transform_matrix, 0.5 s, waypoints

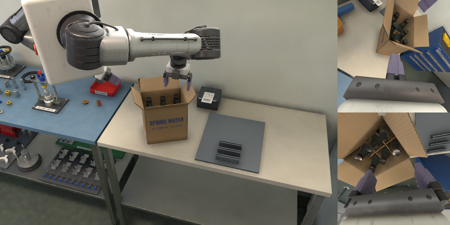R 424 56 1184, -5 -1 -100, 78 -62 -3, 94. L 186 222 1164, 73 -40 -56, -22 -91 36, 0. Base. Camera -31 -1027 2039, 27 71 -66, 93 -38 -3
right matrix: 0.619 0.784 -0.049 0.424 0.785 -0.620 -0.014 0.056 -0.042 -0.030 -0.999 1.184; gripper: 0.094
left matrix: 0.652 -0.219 0.726 0.186 0.139 -0.907 -0.398 0.222 0.746 0.360 -0.561 1.164; gripper: 0.000
base: 0.000 0.000 0.000

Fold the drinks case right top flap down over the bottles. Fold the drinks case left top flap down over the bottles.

right matrix: 0.232 0.973 -0.002 0.472 0.973 -0.232 -0.002 0.045 -0.002 -0.001 -1.000 1.190
left matrix: 0.464 -0.230 0.856 0.202 -0.105 -0.973 -0.204 0.175 0.880 0.005 -0.476 1.176
